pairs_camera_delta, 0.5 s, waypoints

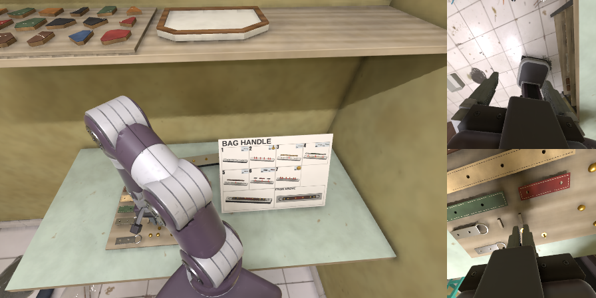R -240 261 763, 0 69 73, 100 0 0, 9. L -491 470 379, 0 69 73, 44 -65 62, 94. Base. Head -64 47. Camera 781, 0 -69 -73

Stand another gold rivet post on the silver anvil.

R: position x=+1 y=+23 z=+6 grip=+1 | L: position x=+0 y=+0 z=+0 rotation rx=+0.0 ry=+0.0 rz=+0.0 | base forward=+0 left=+0 turn_left=+0.0
